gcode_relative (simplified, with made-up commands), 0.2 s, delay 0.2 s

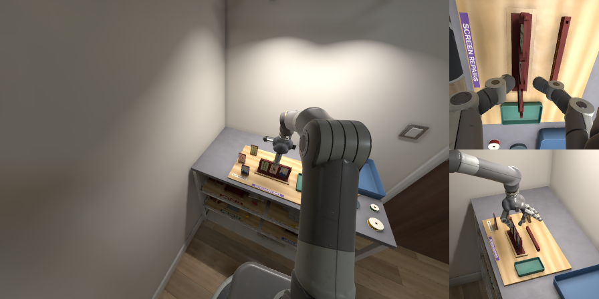R 694 93 154, 8 -1 -100, 99 -11 8, 26, tips 0 -26 176, 30 125 157, 0 23 178, -30 124 157. Camera 19 184 782, 70 24 -67, 32 -95 0

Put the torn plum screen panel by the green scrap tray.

G91 G1 X-0.2 Y0.2 Z-12.1 A0.0 B0.0 C0.0 S16.2
M100 (thumb) 0.0 5.1 0.1
M100 (middle) 0.0 -5.1 0.0
